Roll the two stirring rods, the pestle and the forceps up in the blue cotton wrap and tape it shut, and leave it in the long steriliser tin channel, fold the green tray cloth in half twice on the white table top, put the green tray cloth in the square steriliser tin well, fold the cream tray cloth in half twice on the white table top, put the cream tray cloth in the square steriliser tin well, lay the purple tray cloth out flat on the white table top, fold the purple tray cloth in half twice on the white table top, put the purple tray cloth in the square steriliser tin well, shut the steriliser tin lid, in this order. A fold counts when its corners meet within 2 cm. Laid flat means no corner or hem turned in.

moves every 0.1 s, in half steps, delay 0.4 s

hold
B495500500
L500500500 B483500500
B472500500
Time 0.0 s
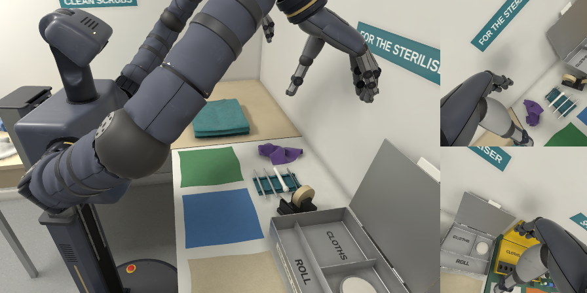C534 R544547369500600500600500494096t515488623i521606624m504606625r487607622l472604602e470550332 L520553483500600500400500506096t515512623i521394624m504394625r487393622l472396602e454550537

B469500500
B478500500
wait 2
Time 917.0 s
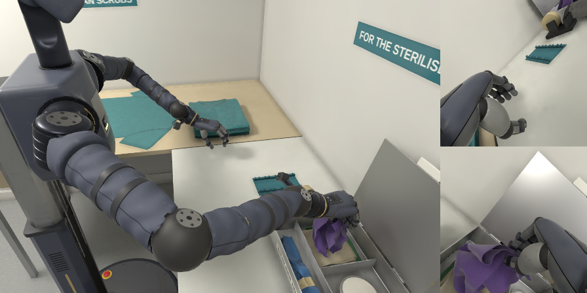C534 R580651391537592514586460532001t515534625i522551626m503550626r487547622l472549609e483591327 L493671512536593492409537519045t515483624i521423626m503423625r488423621l472420609e393603562

hold
hold
hold
hold
R498498500 L500498500
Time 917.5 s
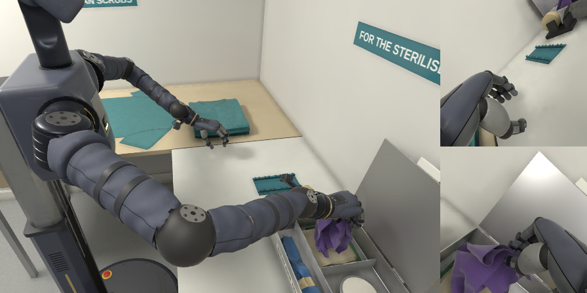C534 R582651392537592515585460534001t515534625i522551626m503550626r487547622l472549609e484591328 L493671512536593492409537519045t515483624i521423626m503423625r488423621l472420609e393603562

R498488500e500484500 L500488500e500490500
R500474500e502470500 L500476500e500476500
R500462500e500462500 L498464500e500464500
R500454498e500458498 L498454500e500456502
R500454498e500458498 L500452500e500456502
R500460500e500460500 L500460500e500460500
R500458500e500458500 L500458500e500460500
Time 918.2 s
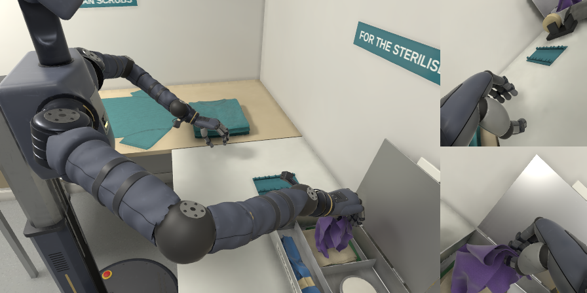C534 R582648392537592515585460534001t515534625i522551626m503550626r487547622l472549609e484588328 L494668512536593492409537519045t515483624i521423626m503423625r488423621l472420609e393600562

R500460500e500460500 L500462500e500462500
R500462500e500462500 L500462500e500462500
R498462500e500462500 L500460500e500460500
R498460500e500460500 L500460500e500460500
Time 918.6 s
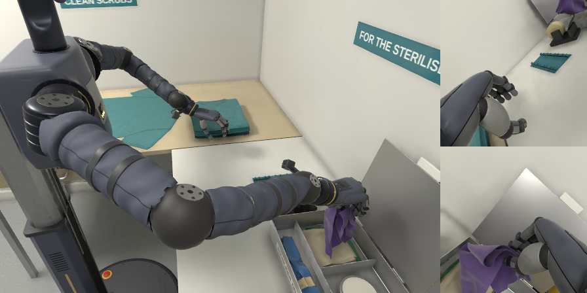C534 R582639391537592515585460534001t515534625i522551626m503550626r487547622l472549609e484578328 L493658512536593492409537519045t515483624i521423626m503423625r488423621l472420609e392591563

R500460500e500460500 L498462500e500460500
R500460500e500460500 L498462500e500462500
R500462500e500464500 L500464500e500464500
R500464500e500464500 L500464500e500464500
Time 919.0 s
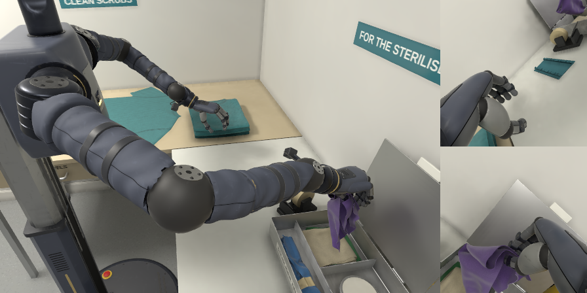C534 R582630392537592515585460534001t515534625i522551626m503550626r487547622l472549609e484570328 L493649512536593492409537519045t515483624i521423626m504423625r488423621l472420609e392582563

R500466500e500464500 L500464500e500464500
R500468500e500466502 L500466500e500466498
R500478500e500472502 L500478500e502472496
R500490500 L500492500
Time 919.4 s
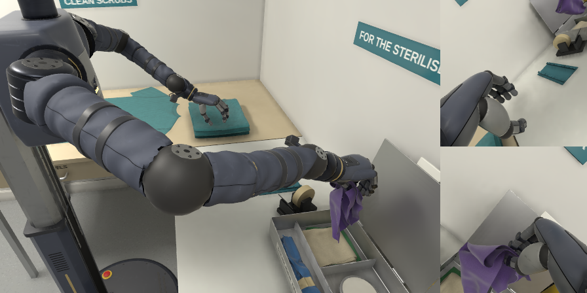C534 R582621392537592515585460534001t515534625i522551626m503550626r487547622l472549609e484561328 L493640512536593492409537519045t515483624i521423626m503423625r488423621l472420609e392574563

hold
hold
hold
hold
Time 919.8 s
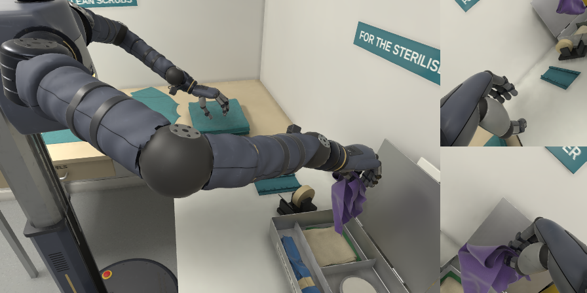C534 R582614391537592515585460534001t515534625i522551626m503550626r487547622l472549609e484554328 L493634512536593492409537519045t515483624i521423626m503423625r488423621l472420609e393566562

hold
hold
hold
hold
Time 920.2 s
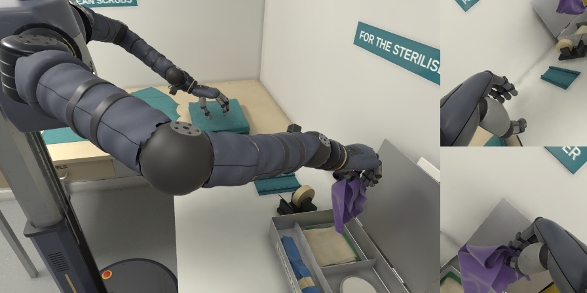C534 R582614392537592515585460534001t515534625i522551626m503550626r487547622l472549609e484553328 L494634512536593492409537519045t515483624i521423626m503423625r488423621l472420609e393566562

hold
hold
hold
hold
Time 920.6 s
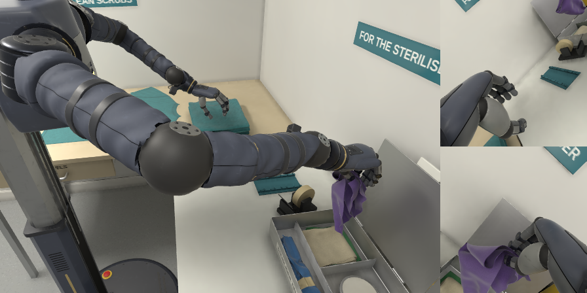C534 R582614391537592515585460534001t515534625i522551626m503550626r487547622l472549609e484553328 L493634512536593492409537519045t515483624i521423626m503423625r488423621l472420609e393566562

hold
hold
hold
R484500504
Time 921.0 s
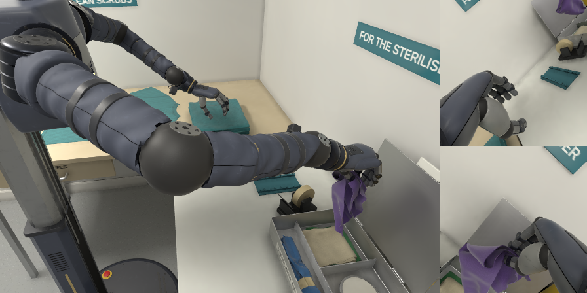C534 R582614391537592515585460534001t515534625i522551626m503550626r487547622l472549609e484553328 L493634512536593492409537519045t515483624i521423626m503423625r488423621l472420609e393566562

R467504509500498500500
R447508515
R432510519500496500500
R420510522
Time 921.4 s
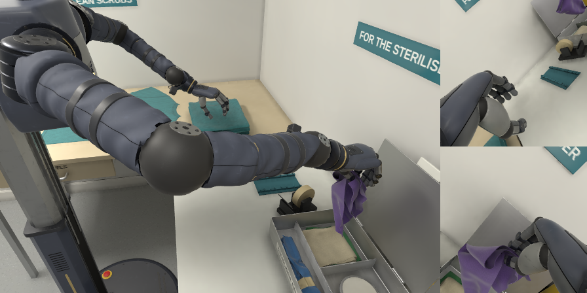C534 R582614391537592515585460534001t515534625i522551626m503550626r487547622l472549609e484553328 L493634512536593492409537519045t515483624i521423626m503423625r488423621l472420609e393566562

R416512523500496502500
R414514523500494502500e478504478
R414514525
R414514525498496502500
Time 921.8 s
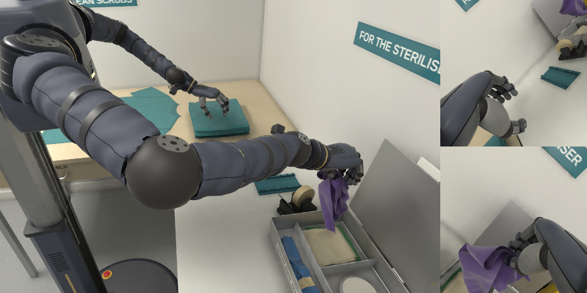C534 R571616395537592516584460536001t515534625i522551626m503550626r487547622l472549609e480556323 L493634512536593492409537519045t515483624i521423626m503423625r488423621l472420609e393566562

R416512523498496502500
R416512525500494502500
R416514525
R418514523500496502500
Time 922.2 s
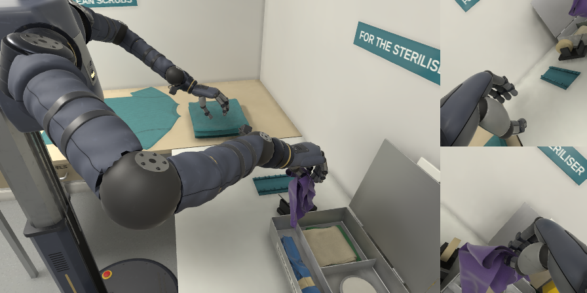C534 R552619400536592517583460538001t515534625i522551626m503550626r487547622l472549609e474558318 L493634512536593492409537519045t515483624i521423626m503423625r488423621l472420609e393566562

R418514521500496502500e492510497
R421516518500496500500e494510499
R425516516500496500500
R427518514500496500500
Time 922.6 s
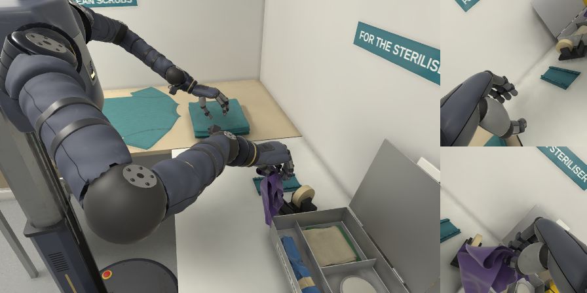C534 R533621406535592517583461541001t515534625i522551626m503550626r487547622l472549609e470561315 L493634512536593492409537519045t515483624i521423626m503423625r488423621l472420609e393566562

R431520511
R433520509500498500500
R435518509500496500500
R437518509
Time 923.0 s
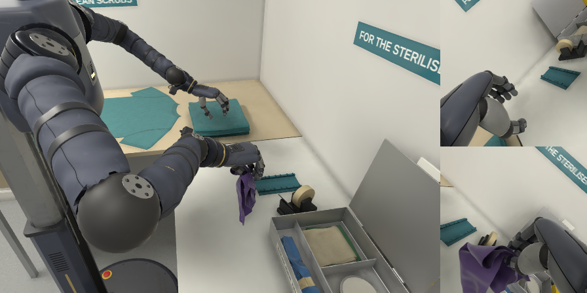C534 R516625410534592518581461543001t515534625i522551626m503550626r487547622l472549609e468564314 L493634512536593492409537519045t515483624i521423626m503423625r488423621l472420609e393566562

R437520509500498500500e495524509
R437520509500498498500e495526509
R437518509e491532509
R434520507500498500500e487534509
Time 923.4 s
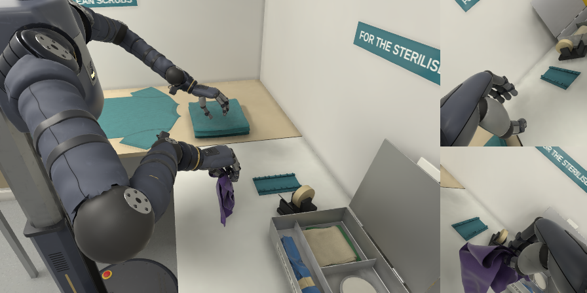C534 R501629412534592519580461545001t515534625i522551626m503550626r487547622l472549609e465569315 L493634512536593492409537519045t515483624i521423626m503423625r488423621l472420609e393566562

R434520507502496500500e485532510
R435520509
R437518509500498500500
R439518508500498500500
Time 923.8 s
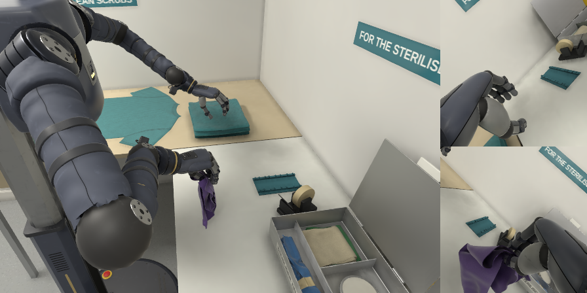C534 R487633414535592520579460546001t515534625i522551626m503550626r487547622l472549609e463576317 L493634512536593492409537519045t515483624i521423626m503423625r488423621l472420609e393566562

R440518506500498498500
R450518503500498498500
R462516502502498498500
R474514501e493514509
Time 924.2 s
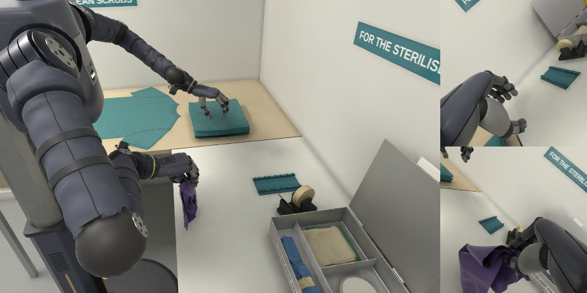C534 R472637416535591521578460547001t515534625i522551626m503550626r487547622l472549609e460583319 L493634512536593492409537519045t515483624i521423626m503423625r488423621l472420609e393566562

R482510500
R492506501
hold
hold
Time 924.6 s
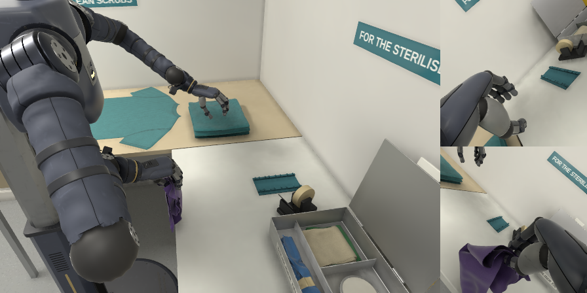C534 R461641418536591522577458548001t516534625i522551626m504550626r487547622l472549609e455590321 L493634512536593492409537519045t515483624i521423626m503423625r488423621l472420609e393566562

hold
hold
hold
hold
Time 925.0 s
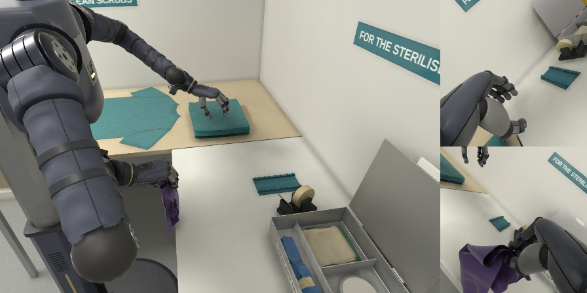C534 R459643418536591522577458548001t516534625i522551626m503550626r487547622l472549609e455592322 L493634512536593492409537519045t515483624i521423626m503423625r488423621l472420609e393566562

hold
hold
hold
hold
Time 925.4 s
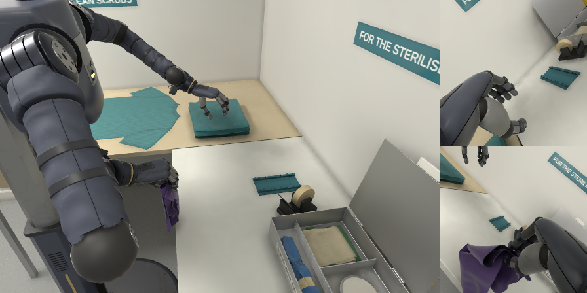C534 R459643418536591522577458548001t516534625i522551626m504550626r487547622l472549609e455591322 L493634512536593492409537519045t515483624i521423626m503423625r488423621l472420609e393566562

hold
hold
hold
hold
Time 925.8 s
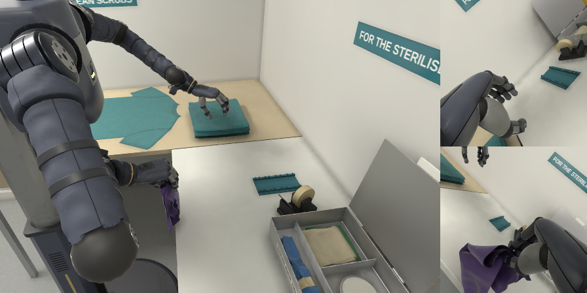C534 R459643418536591522577458548001t516534625i522551626m504550626r487547622l472549609e455591322 L493634512536593492409537519045t515483624i521423626m503423625r488423621l472420609e393566562

hold
hold
hold
hold
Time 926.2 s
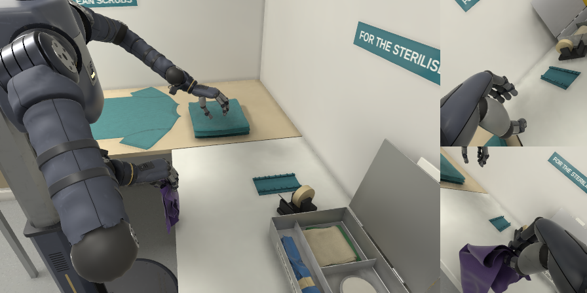C534 R459643418536591522577458548001t516534625i522551626m503550626r487547622l472549609e455591322 L493634512536593492409537519045t515483624i521423626m503423625r488423621l472420609e393566562

hold
hold
R492504499 L500510496500502500500
R486508497 L499522494500504500500
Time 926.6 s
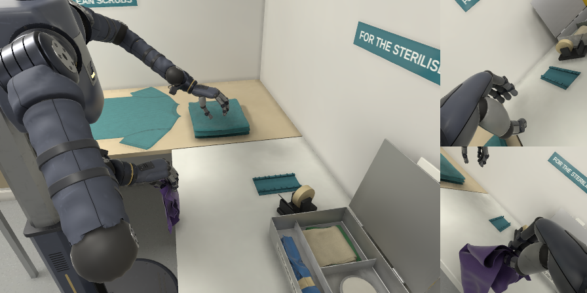C534 R459643418536591522577458548001t516534625i522551626m503550626r487547622l472549609e455591322 L493634512536593492409537519045t515483624i521423626m503423625r488423621l472420609e393566562

R485510495 L499530492500504500500
R488512497 L499532490500504500500
R492520499 L499538488500506500500
R496526498 L499544488500508500500
R500530500 L499546488500508500500
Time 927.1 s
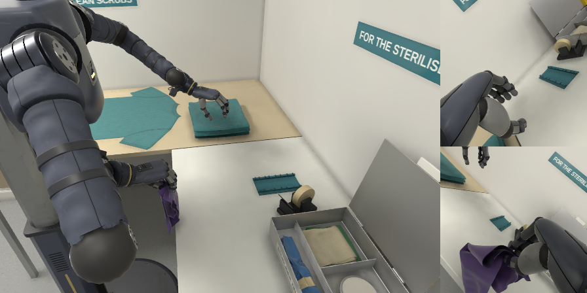C534 R457643417536591522577458548001t516534625i522551626m504550626r487547622l472549609e454592322 L493636512536593491410537521045t515483624i521423626m503423625r488423621l472420609e393567562

R502530502 L501544486500508500500
R504528502 L501544488500506500500
R506524501500496500500e509500507 L499542488500506500500
R510520501500494500500 L499540488500506500500
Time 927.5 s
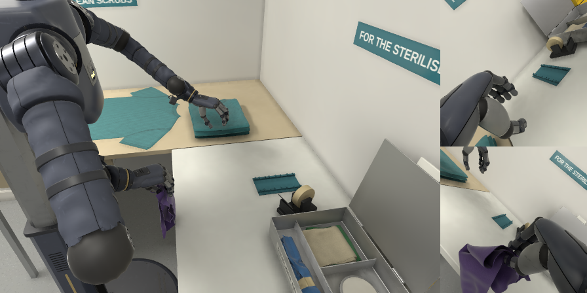C534 R455648417536591522577458548001t516534625i522551626m503550626r487547622l472549609e452594323 L493644509536593490411537525045t515483624i521423626m503423625r488423621l472420609e394573559

R514516503500492500500 L501538490500506498500
R515516505500490500500 L499538488500506498500
R515514505500490500500 L499538490500506500500
R512510503500490500500 L499532492500506500500
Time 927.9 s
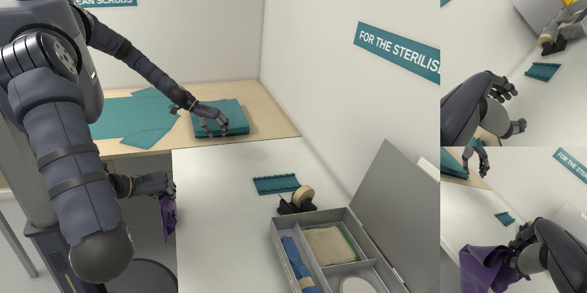C534 R456654417536591523576458549001t516534625i522551626m503550626r487547622l472549609e453595324 L493654506535593488412537530045t515483624i521423626m504423625r488423621l472420609e395580556

R512508503500490500500 L499524492500504500500
R510504503500490500500 L499516494
R508500503500492500500 L502508498500502500500
R508500503500492500500 L500506500
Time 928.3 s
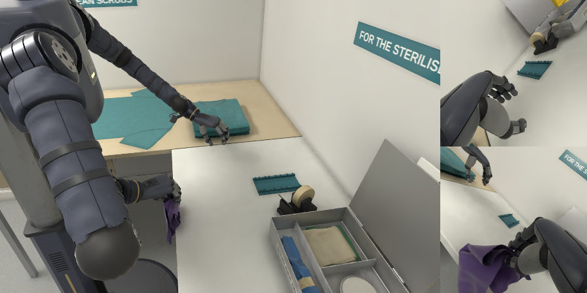C534 R459658418534591525573458554001t516534625i522551626m504550626r487547622l472549609e455593324 L493663504535593486414538534045t515483624i521423626m504423625r488423621l472420609e395587551

R508500503500490500500 L500506498
R508500501500492500500 L500508496
R508500501500492500500 L500508498502502500500
R508500503500492500500 L500508498
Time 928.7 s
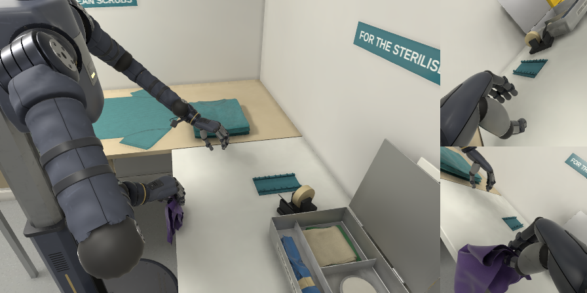C534 R462659419532591528569458559001t516534625i522551626m504550626r487547622l472549609e457591323 L493667503534593485415538536045t515483624i521423626m503423625r488423621l472420609e395590549

R506500503500492500500 L500506498
R506500501500490500500 L500508498
R508500501502490500500 L500508498500502500500
R508500503502492500500 L500506498
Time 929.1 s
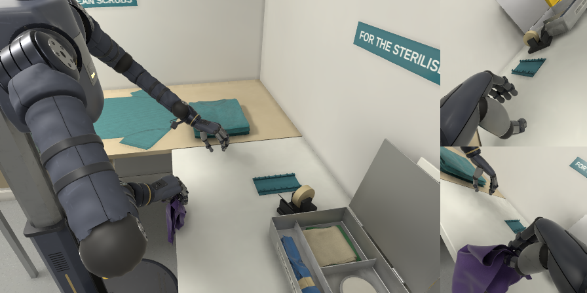C534 R463659420530591530565458564001t516534625i522551626m504550626r487547622l472549609e459588322 L493668502534593485415537537045t515483624i521423626m503423625r488423621l472420609e395591548

R506500503500492500500 L500506498
R508500503500492500500 L500508498
R508500501500492500500e514488501 L500508498500502500500
R508500501500490500500 L500506498
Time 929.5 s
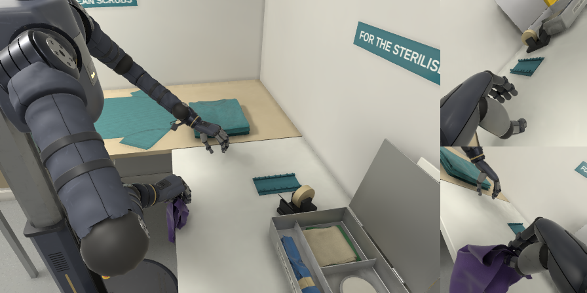C534 R465659420528590532560457568001t516534625i522551626m504550626r487547622l472549609e460586321 L493670502534593485415537538045t515483624i521423626m503423625r488423621l472420609e395593547

R508500503500490500500 L500506496
R506500503500492500500 L500508496
R504500504500494500500 L500506498500502500500
R502500502500496500500 L500504500
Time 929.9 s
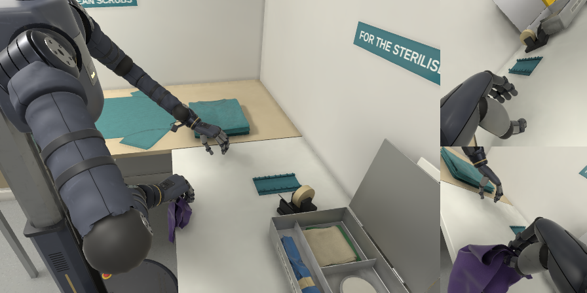C534 R467659421526590534556457571001t516534625i522551626m504550626r487547622l472549609e462584321 L493672501534593485416537539045t515483624i521423626m503423625r488423621l472420609e396594546

hold
hold
hold
R506500499500498500500
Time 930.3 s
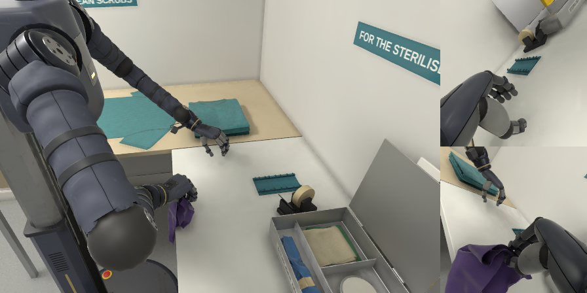C534 R468659422524590535551457575001t516534625i522551626m504550626r487547622l472549609e463583321 L493673501534593484416537539045t515483624i521423626m503423625r488423621l472420609e396595546

R510502501500494500500
R510502503500492500500
R512500503500492500500
R512500503500492500500
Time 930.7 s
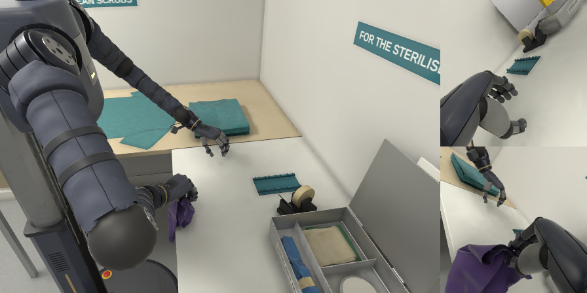C534 R468659422524590536550457575001t516534625i522551626m504550626r487547622l472549609e464582321 L493674501534593484416537540045t515483624i521423626m503423625r488423621l472420609e396595545

R510502501502492500500
R510502501502492500500
R512500503500492498500
R512500503500494498500
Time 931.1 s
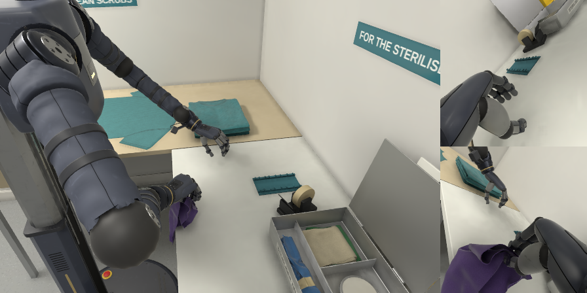C534 R471659422522590537546457578001t516534625i522551626m504550626r487547622l472549609e465581321 L493674501534593484416537540045t515483624i521423626m503423625r488423621l472420609e396595545

R510502503500494500500
R510504503502492500500
R510506501
R504510500504498500500
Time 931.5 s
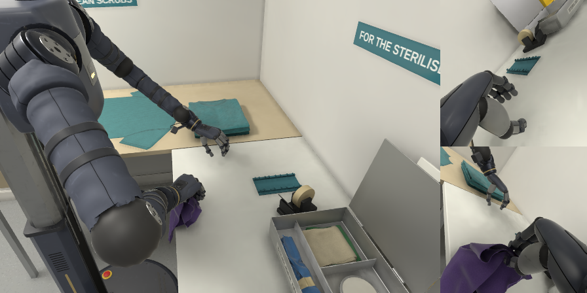C534 R473660423520590539541456580001t516534625i522551626m504550626r487547622l472549609e466580321 L493673501534593484416537540045t515483624i521423626m503423625r488423621l472420609e396595545

R500514498504502498500
R498514496504504498500
R498512496
R498506498502502500500
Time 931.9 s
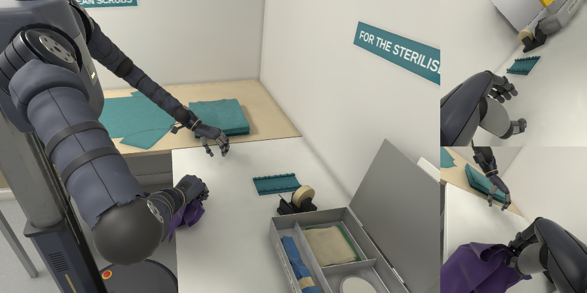C534 R476661423519589540537455581001t516534625i522551626m504550626r487547622l472549609e466579321 L493674501534593484416537540045t515483624i521423626m503423625r488423621l472420609e396595545

hold
hold
hold
hold
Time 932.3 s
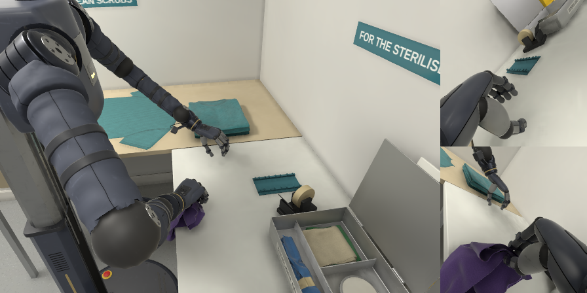C534 R475663423521588542538453580001t516534625i522551626m504550626r487547622l472549609e465582322 L493673501534593484416537540045t515483624i521423626m503423625r488423621l472420609e396595545

R494500497500504500500
R489500495500506500500
R485500495500508500500
R485498495500510498500
R485498495500510500500
R485500495502508500500
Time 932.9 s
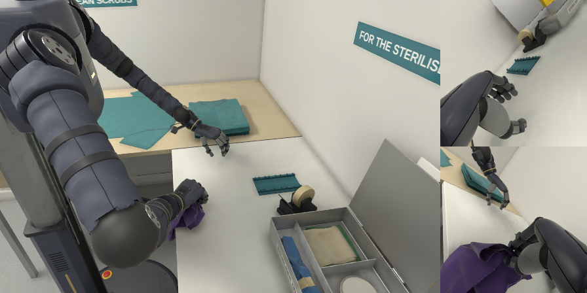C534 R475664422521588542540453579001t516534625i522551626m504550626r487547622l472549609e464582321 L493674501534593484416537540045t515483624i521423626m503423625r488423621l472420609e396595545

R483500496502508500500e496506502
R485498495500510500500
R485498495500510500500
R485500495500510498500
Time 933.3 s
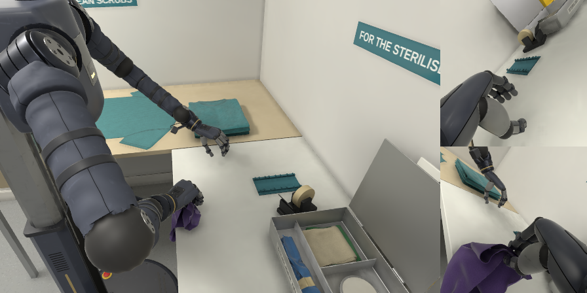C534 R472663421525588541545452576001t516534625i522551626m504550626r487547622l472549609e462584321 L493674501534593484416537540045t515483624i521423626m503423625r488423621l472420609e396595545

R485500495502510498500
R485500495502508500500
R485502495500508500500
R485504495500510500500
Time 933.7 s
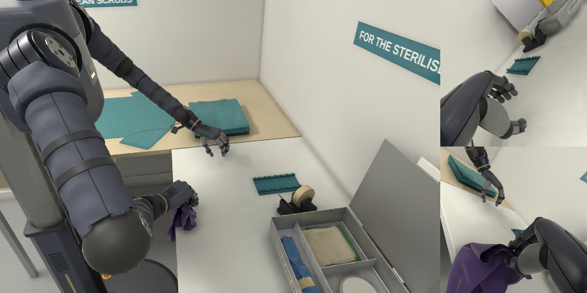C534 R469663420527588540550452572001t516534625i522551626m504550626r487547622l472549609e461585321 L493674501534593484416537540045t515483624i521423626m503423625r488423621l472420609e396595545

R483506496502510500500
R483506496502508498500
R483506496502508498500
R485506495500510498500
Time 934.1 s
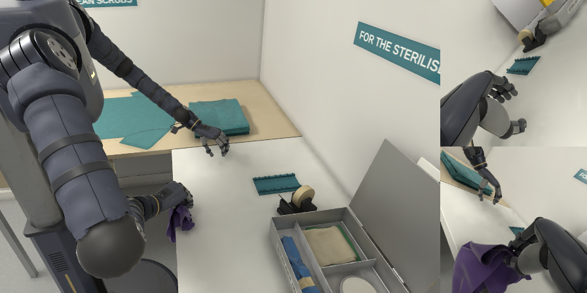C534 R466663419531587538554451568001t516534625i522551626m504550626r487547622l472549609e458587321 L493674501534593484416537540045t515483624i521423626m503423625r488423621l472420609e396595545

R485506495500510500500
R483506496502508500500
R485506495502508498500
R485506495500510498500
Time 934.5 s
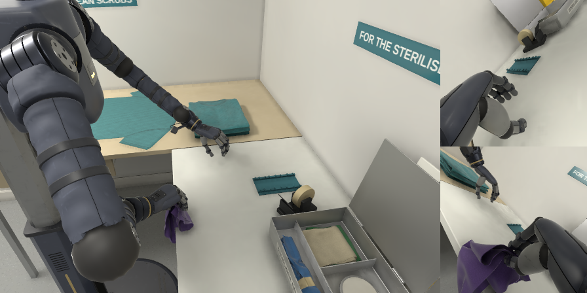C534 R462665418534586537559450564001t516534625i522551626m504550626r487547622l472549609e455591322 L493674501534593484416537540045t515483624i521423626m503423625r488423621l472420609e396595545

R485506495500510498500
R485508495502508500500
R488510497502508500500
R490510497502508498500
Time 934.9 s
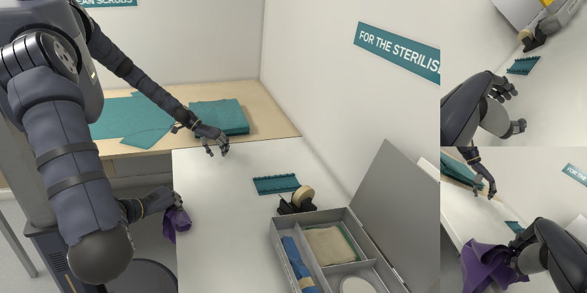C534 R459666417537586535562449559001t516534625i522551626m504550626r487547622l472549609e452594323 L493674501534593484416537540045t515483624i521423626m503423625r488423621l472420609e396595545

R490510497502508498500
R490512497502508498500e493514513
R492512497500508498500
R492510499500508498500
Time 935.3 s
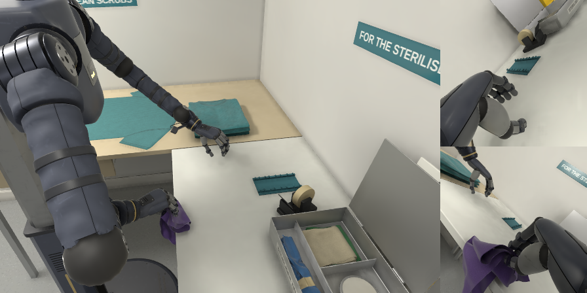C534 R456668416540585533566448554001t515534625i522551626m504550626r487547622l472549609e449597324 L493673501534593484416537540045t515483624i521423626m503423625r488423621l472420609e396595545

R490512497502508498500
R488512497502508498500
R490510497502508498500
R490510497502506498500
